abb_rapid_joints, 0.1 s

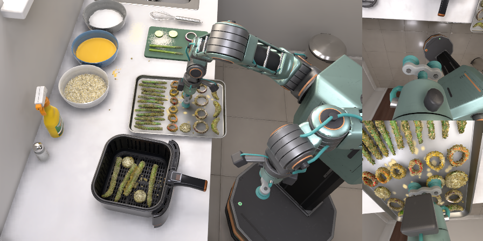R joints 133 10 -63 135 -42 -1 -3, 303 -501 13, 16 -4 -99, -70 -71 -8, 0. L joints 158 -11 37 72 25 -83 136, 497 -22 370, -1 -3 -100, -84 -54 2, 40. Torso joints 661. Camera 882 74 1138, -38 -39 -84, -76 64 5
T_ROB_R: MoveAbsJ [132.5,10.4,-62.6,134.6,-42.4,-1.3,-3.2], vmax, fine, tool0;
T_ROB_R: g_MoveTo 0.0;
T_ROB_L: MoveAbsJ [158.5,-11.1,36.9,72.0,25.1,-82.9,135.9], vmax, fine, tool0;
T_ROB_L: g_MoveTo 40.0;
Set_torso [661.0];

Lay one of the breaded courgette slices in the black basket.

T_ROB_R: MoveAbsJ [132.9,11.3,-62.8,134.6,-42.9,-1.4,-4.0], vmax, fine, tool0;
